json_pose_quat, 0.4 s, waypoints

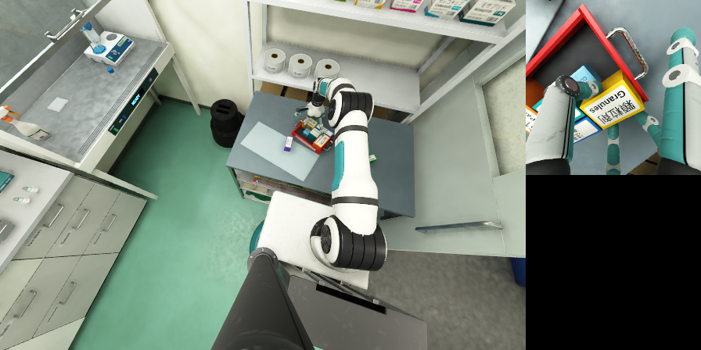R 736 130 57, -2 -4 -100, 90 -43 0, 61, tips 0 -38 147, 104 -34 137, 22 32 147, -23 32 147, -106 -34 135. Base. Camera -2 205 931, 34 11 -93, 30 -95 0
{"arm": {"position": [0.736, 0.130, 0.057], "rotation": [0.012, 0.845, 0.535, -0.021], "gripper": 0.061, "thumb": [0.000, -0.038, 0.147], "index": [0.104, -0.034, 0.137], "middle": [0.022, 0.032, 0.147], "ring": [-0.023, 0.032, 0.147], "little": [-0.106, -0.034, 0.135]}, "base": [0.000, 0.000, 0.000]}

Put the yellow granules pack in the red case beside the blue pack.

{"arm": {"position": [0.736, 0.130, 0.066], "gripper": 0.069, "thumb": [0.000, -0.043, 0.147], "index": [0.105, -0.034, 0.136], "middle": [0.025, 0.036, 0.147], "ring": [-0.026, 0.036, 0.147], "little": [-0.106, -0.035, 0.135]}}
